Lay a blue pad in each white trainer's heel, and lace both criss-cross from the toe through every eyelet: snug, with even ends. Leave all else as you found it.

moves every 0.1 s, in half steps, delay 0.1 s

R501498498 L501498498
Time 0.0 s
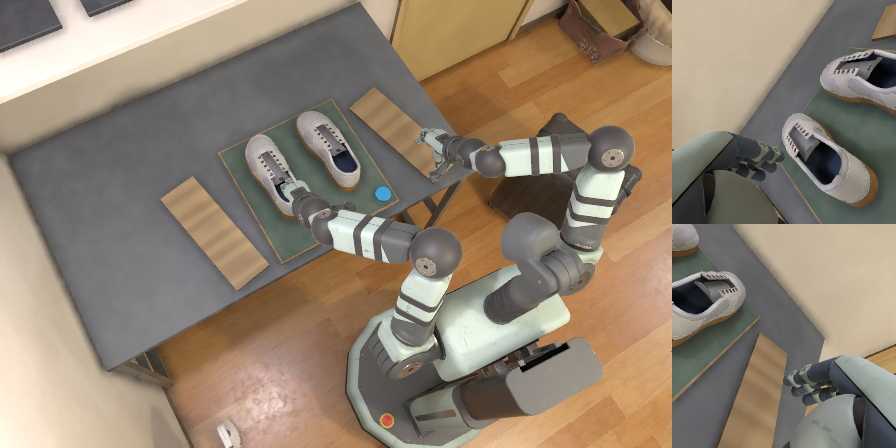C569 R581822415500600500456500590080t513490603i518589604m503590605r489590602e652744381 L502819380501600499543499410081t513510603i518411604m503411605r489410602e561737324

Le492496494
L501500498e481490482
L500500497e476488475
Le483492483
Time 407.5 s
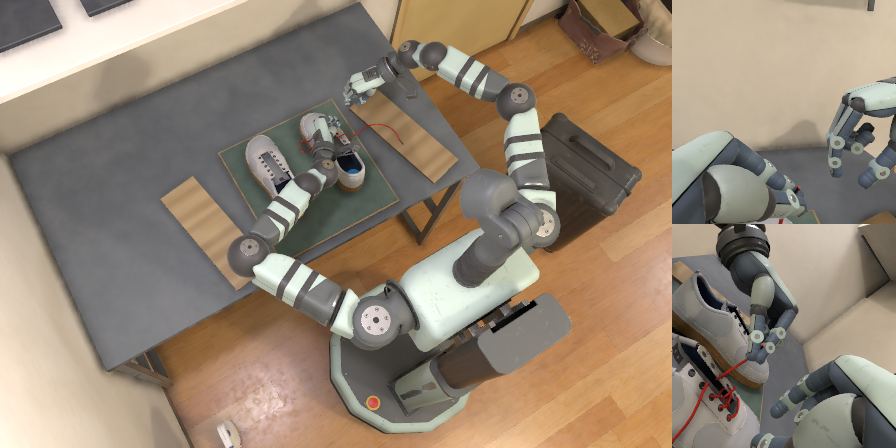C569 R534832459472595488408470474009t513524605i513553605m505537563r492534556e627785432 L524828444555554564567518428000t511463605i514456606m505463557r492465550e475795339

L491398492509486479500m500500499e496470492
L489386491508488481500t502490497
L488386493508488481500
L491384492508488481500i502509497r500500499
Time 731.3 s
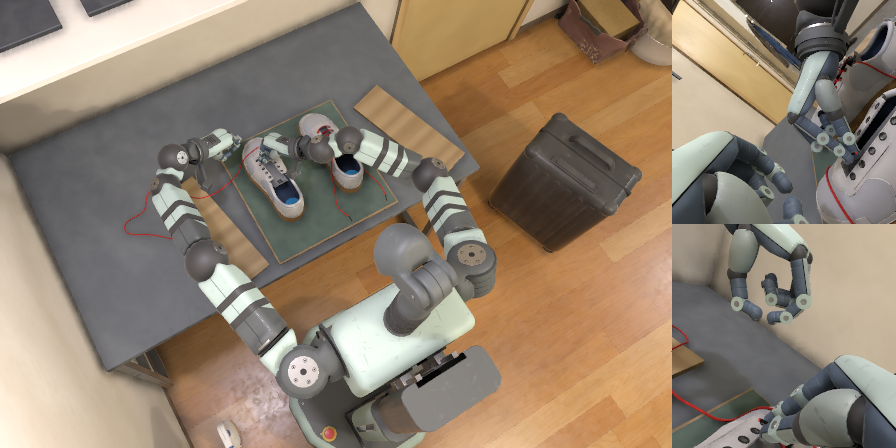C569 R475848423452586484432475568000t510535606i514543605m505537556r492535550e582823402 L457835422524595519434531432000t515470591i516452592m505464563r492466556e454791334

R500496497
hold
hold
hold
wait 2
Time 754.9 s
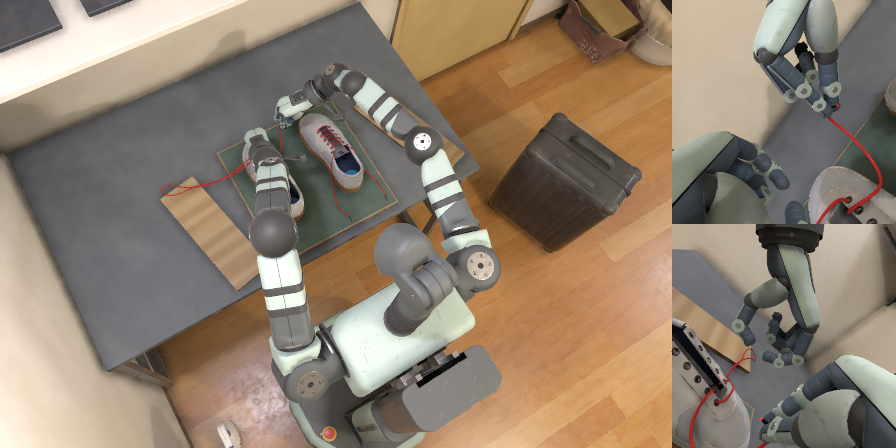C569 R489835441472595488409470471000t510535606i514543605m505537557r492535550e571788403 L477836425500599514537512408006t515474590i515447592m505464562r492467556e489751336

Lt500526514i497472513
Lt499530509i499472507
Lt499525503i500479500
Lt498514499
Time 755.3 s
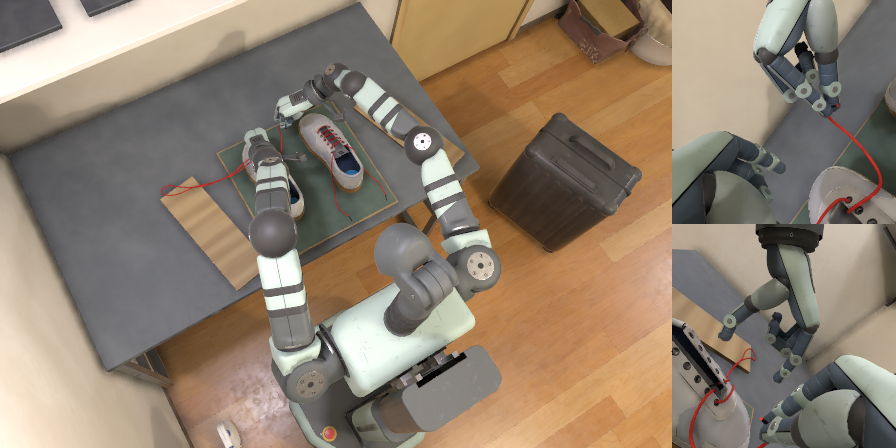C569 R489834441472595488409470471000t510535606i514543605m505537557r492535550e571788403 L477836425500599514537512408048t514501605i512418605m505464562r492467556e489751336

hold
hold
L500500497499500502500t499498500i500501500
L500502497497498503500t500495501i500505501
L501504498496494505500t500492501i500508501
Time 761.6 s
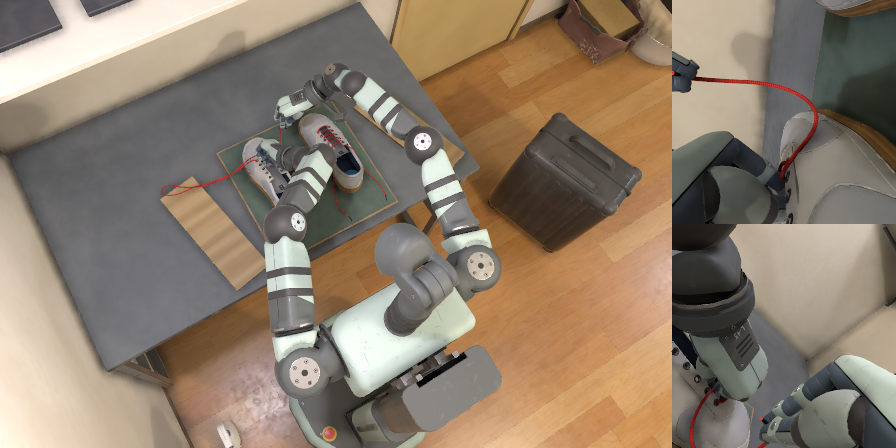C569 R489834441472595488409470471000t510535606i514543605m505537557r492535550e571788403 L476854424451586484540506408000t512465606i514456606m506463563r492467555e493786352

hold
L500500497501502498500m500500497r500500497
L501498496502502494500m500500497
L501498496504504485500r500500498
L500496497506506477500m500500497r500500498
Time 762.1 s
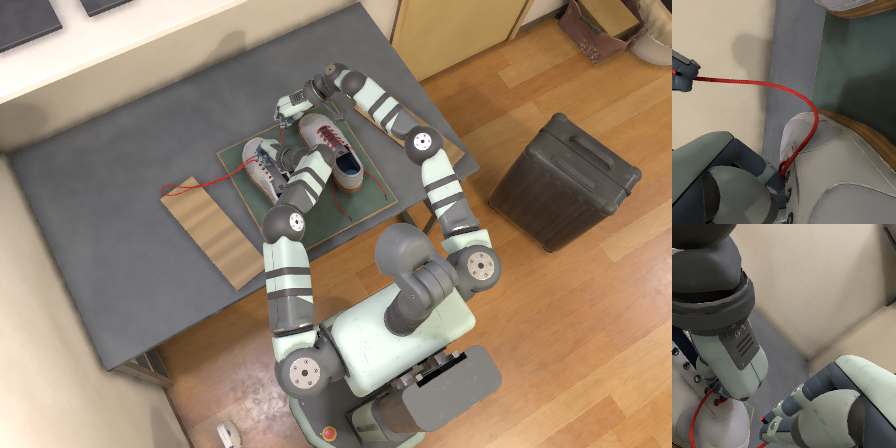C569 R489834441472595488409470471000t510535606i514543605m505537557r492535550e571788403 L476854424452586485539506408000t512464605i514456606m506463559r492467553e492785352

L500494497509508471500r500500498
L500492497511508468500t501491497m500500497r500499498
L501490496512508466500t501493498i501508497m500500499
L501490496512510466500
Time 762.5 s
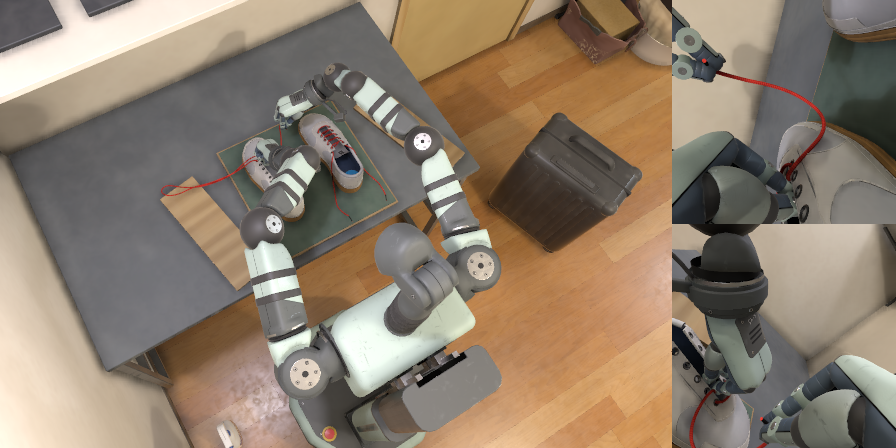C569 R489835441472595488409470471000t510535606i514543605m505537557r492535550e571788403 L476853425468594492535504406000t512464605i514456606m506463556r492466550e480780348

L498490496514510467500m500500501r500499500e427502463
L500492497517510467500m500500502e430510463
L500492497517508467500r500500501e434518461
L501494496518506468500
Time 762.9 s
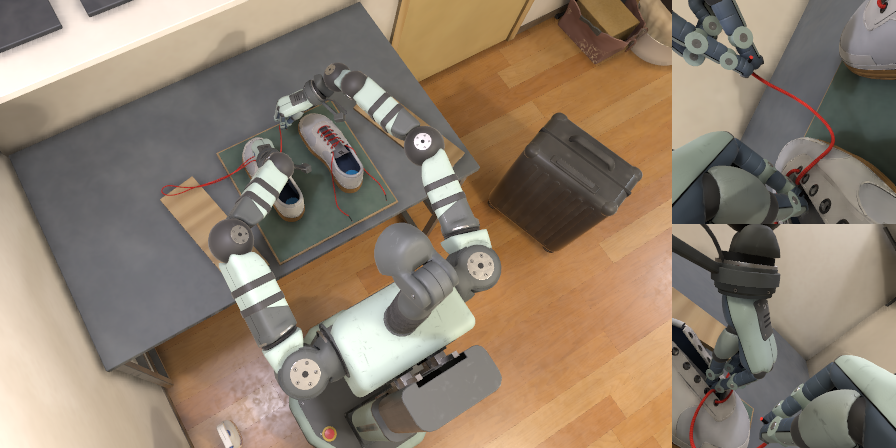C569 R489834441472595488409470471000t510535606i514543605m505537557r492535550e571788403 L477851425491600504529506405000t512464605i514456606m506463556r492465550e465779340

L501492496520504470500
L503492497523502469500
L503492497523502472500
L504490498523500472500
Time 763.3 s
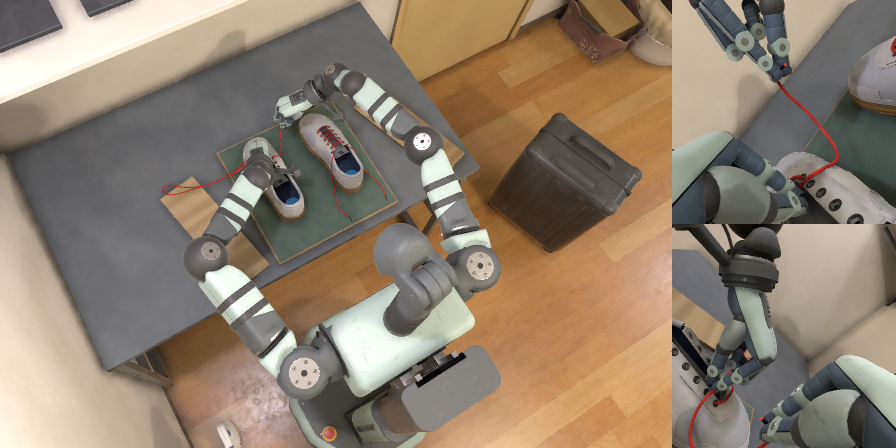C569 R488834441472595488409470471000t510535606i514543605m505537557r492535550e571788403 L478850425513598517528513405000t512464605i514456606m506463557r492465550e453783332

L505488497524498474500
L505490497526498475500
L503492497522498479500
L503494500514498486500
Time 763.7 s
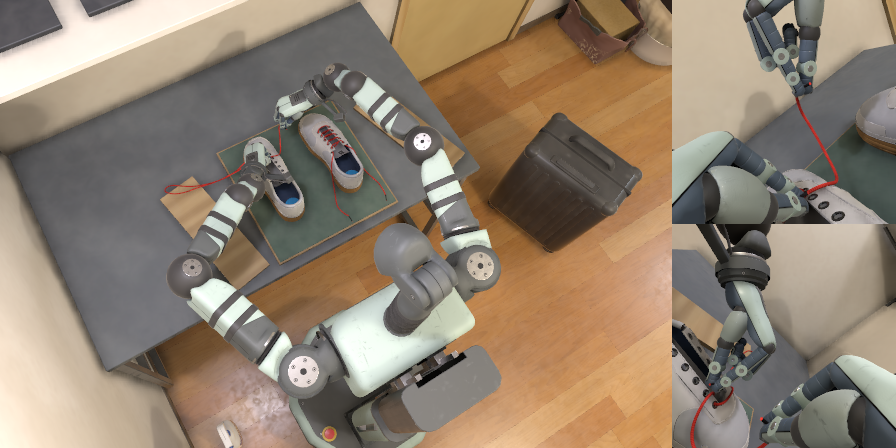C569 R489834441472595488409470471000t510535606i514543605m505537557r492535550e571788403 L479848426531589533532523408000t512464605i514456606m506463557r492465550e445789324

L503496500508498491500
hold
L501498498501500498500
hold
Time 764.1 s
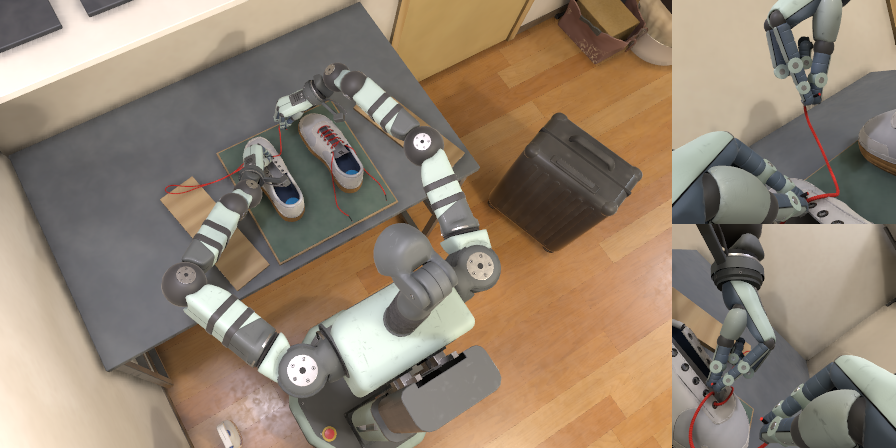C569 R488834441472595488409470471000t510535606i514543605m505537557r492535550e571788403 L480847426537584540535527410000t512464605i514456606m506463557r492465550e443792322

hold
hold
hold
hold
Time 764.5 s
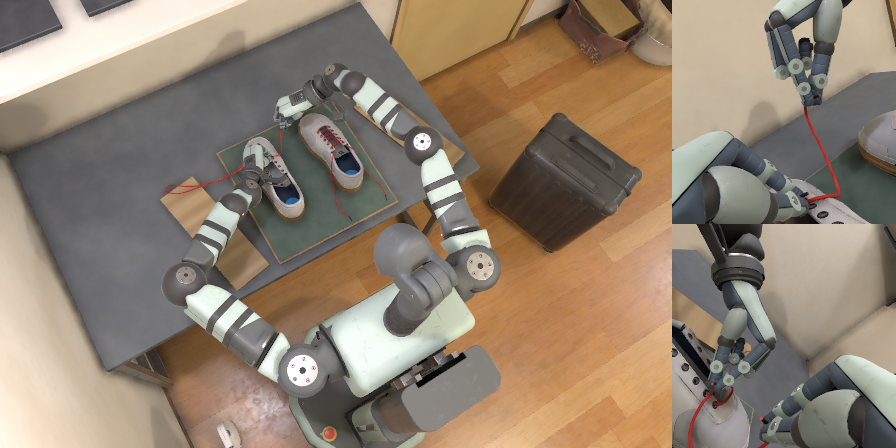C569 R488834441472595488409470471000t510535606i514543605m505537557r492535550e571788403 L480847426538584540535527410000t512464605i514456606m506463557r492465550e443792322

hold
hold
R505494497496504502500 L500494497501498498500
R507488498492508504500 L495486496503498497500
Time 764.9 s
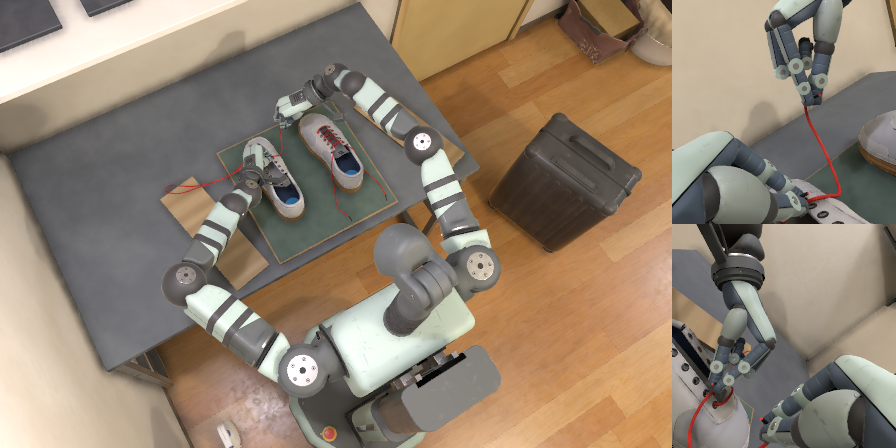C569 R488834441472595488409470472000t510535606i514543605m505537557r492535550e571788403 L480847426538584540535527410000t512464605i514456606m506463557r492465550e443792322

R510480500485514506500 L490474497505494491500
R512474502478520508500 L485464496506492487500e488506483
R514470501474524510500 L484460494506492487500
R516468503474526510500e538516513 L481460495506490484500
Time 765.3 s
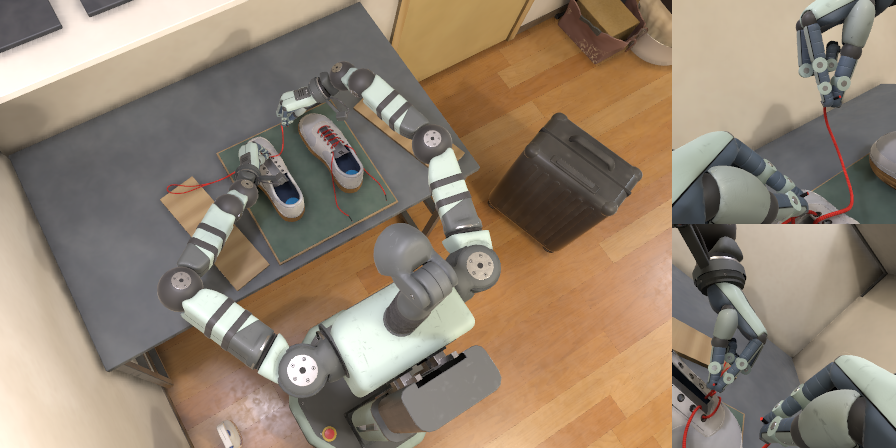C569 R490830442466592480408463486000t510535606i514543605m505537557r492535550e576788405 L477841426541580544541527413000t512464605i514456606m506463557r492465550e441792319

R516466503474526510500e538518511 L480456496506490484500
R516466503473526511500e539524509 L481452495507490482500
R513466503473526511500 L481448495508490484500
R513466503474526510500 L484444494508490484500
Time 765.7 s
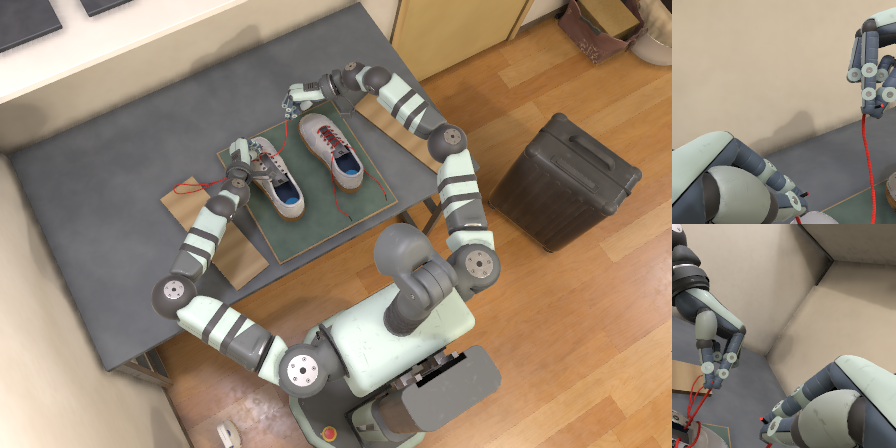C569 R492823443454584470411456512000t510535606i514543605m505537557r492535550e586792407 L473832425547572551550525417000t512464605i514456606m506463557r492465550e439791315

R514466501474526510500 L487436494507490482500
R513464500474526510500 L491428492507490482500
R511462499473526511500 L492424494507488482500
R508460499473526511500 L494424495508488484500
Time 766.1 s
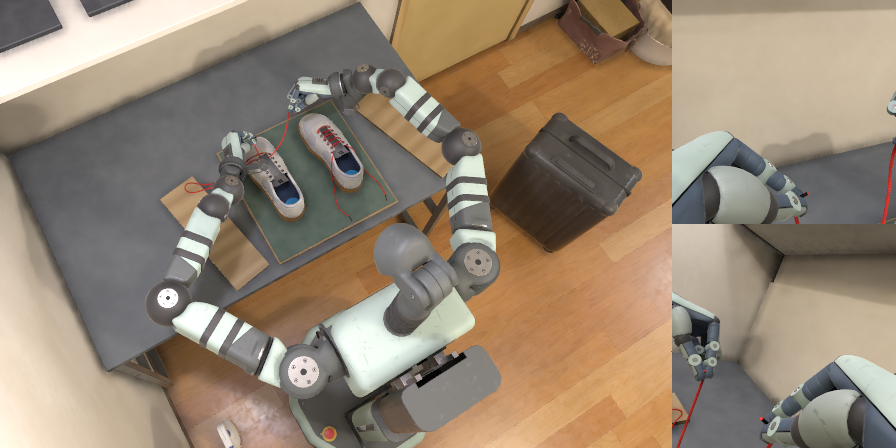C569 R494817443444575465418454533000t510535606i514543605m505537557r492535550e595796408 L471820425551565556558523421000t512464605i514456606m506463557r492465550e437787311

R507458498474528510500 L495424493507490482500
R504454495474526510500 L495424493506490484500
R502450491474526510500 L494424492506490484500e501486496
R502448491475526511500 L495424493508490484500e501488496
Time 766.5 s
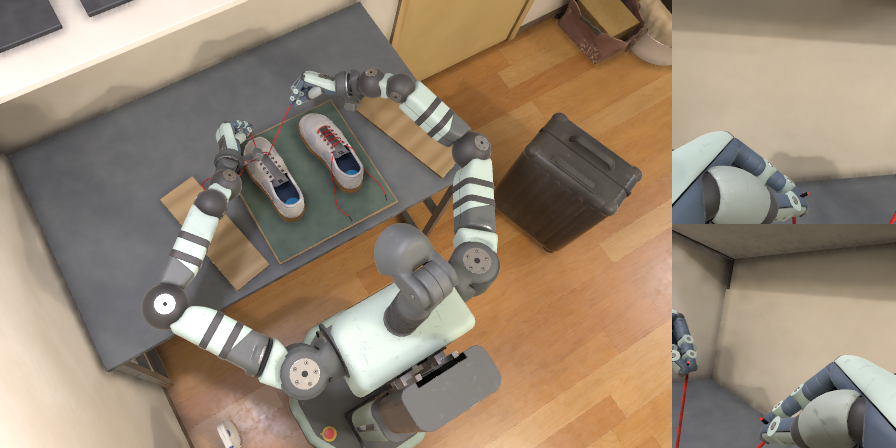C569 R495806443431562464431458559000t510535606i514543605m505537557r492535550e602800408 L470802424554555564567518428000t512464605i514456606m506463557r492465550e437782308

R497442487475526511500 L494424495508488484500
R493438486473526511500 L495424493508488484500
R488432483473526511500e490494502 L495424493507490482500
R487428479474526510500e485488503 L494424492507490482500
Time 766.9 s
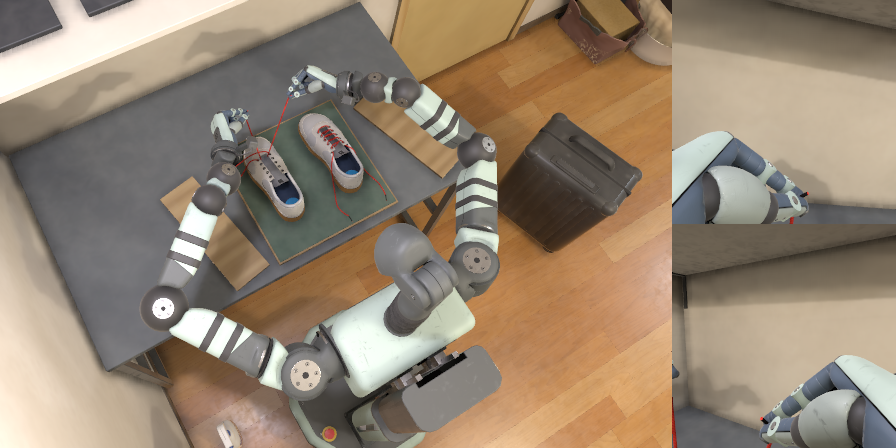C569 R494794441420550467447467578000t510535606i514543605m505537557r492535550e605800407 L469787423555544571574513434000t512464605i514456606m506463557r492465550e437778307

R484426476474526510500e479480503 L495424493507490485500
R484424476474526510500e472474503 L495426493507490485500
R485424477474526510500e469460503 L495422493508490484500
R484424476474528510500e473448498 L497426495507490482500
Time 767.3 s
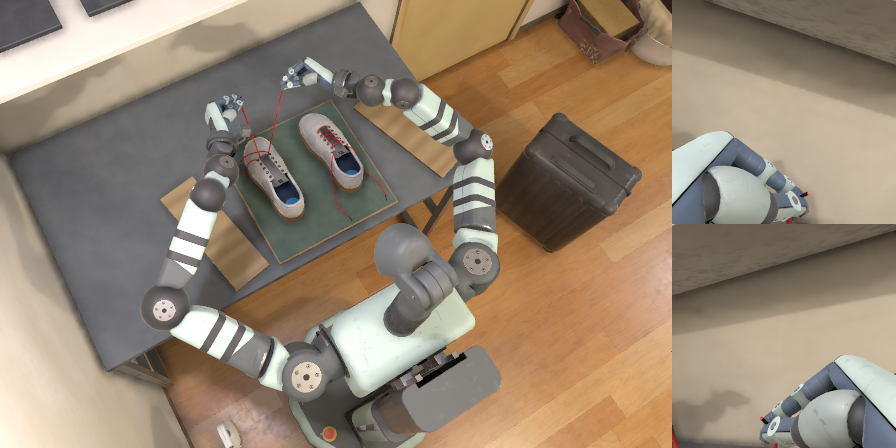C569 R490779437411538474465480591000t510535606i514543605m505537557r492535550e602796408 L467771422555534576580506440000t512464605i514456606m506463557r492465550e439773306

R484424476474528510500 L497432495506490487500
R485426477474526510500 L498442493503492490500
R488432483480520509500 L497456495502496494500
R493442486486514504500 L500470497
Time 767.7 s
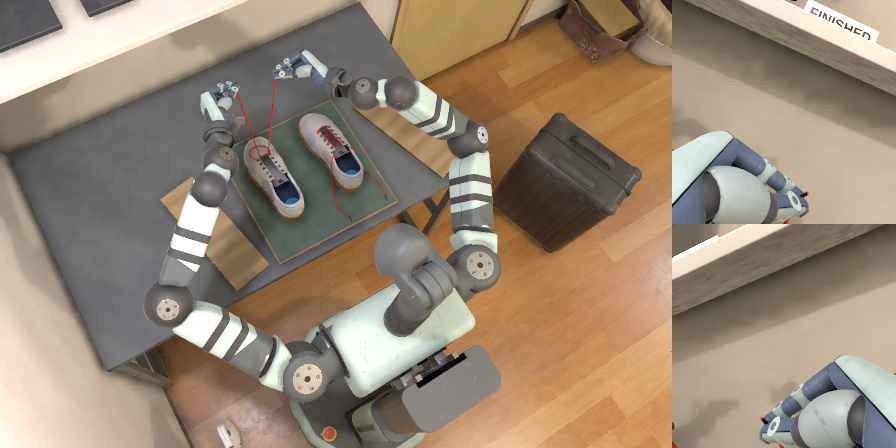C569 R487763433405528486484496599000t510535606i514543605m505537557r492535550e596785407 L466758421553527581584500445000t512464605i514456606m506463557r492465550e441767307

R498456493493508502500 L500478497
R503468497 L501482498
R503482500 L501490498
hold
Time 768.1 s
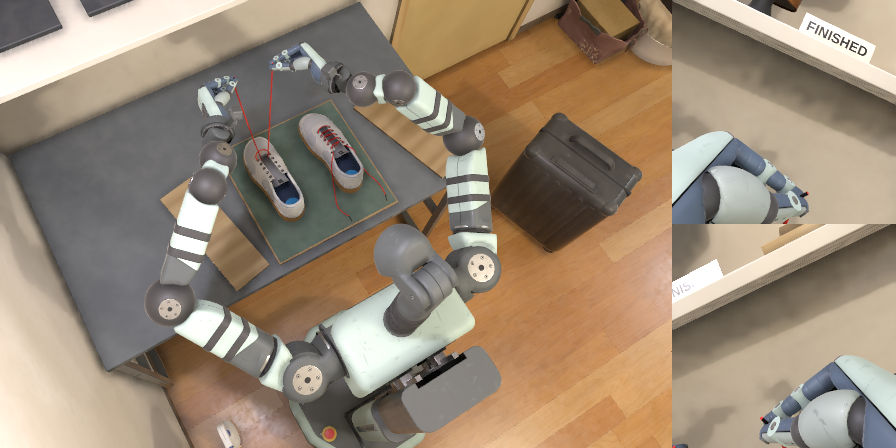C569 R486755433404526489489500599000t510535606i514543605m505537557r492535550e591778405 L466754421553526581584500445000t512464605i514456606m506463557r492465550e443765307

hold
hold
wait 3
R503494497 L501492498
R503488497 L501486498
